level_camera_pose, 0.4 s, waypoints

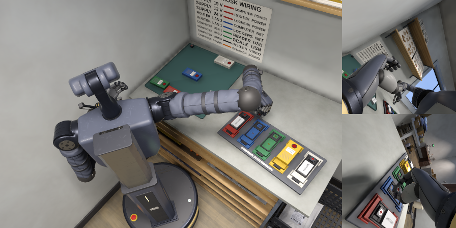R 296 1066 726, -25 91 -34, 80 0 -60, 8, tips 15 31 124, 15 62 125, 6 45 63, -10 42 56, -22 42 51. L -377 872 791, 87 -38 -31, -18 34 -92, 52, tips 15 -14 124, 21 -80 125, 4 -80 125, -12 -81 122, -27 -83 109. Base. Camera 1154, -12 80 58, 99 15 0
R574766432475591466580500440008t500500500i500500500m500500500r500500500l500500500 L406718448587462469482534408052t500500500i500500500m500500500r500500500l500500500 B500500500

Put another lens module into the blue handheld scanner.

R574770423471591470571500430000t501515495i502484494l501499500 Lt500501500l499499501
